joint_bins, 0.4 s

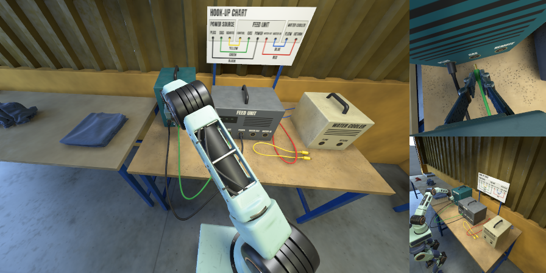R joints -42 55 -14 65 3 42 24, 649 376 79, 35 6 -94, 16 -99 0, 15. Torso joints 345. Base. Camera 0 143 662, 69 7 -72, 10 -100 0

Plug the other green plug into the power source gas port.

129 131 128 124 128 129 127 0 128 128 128 128
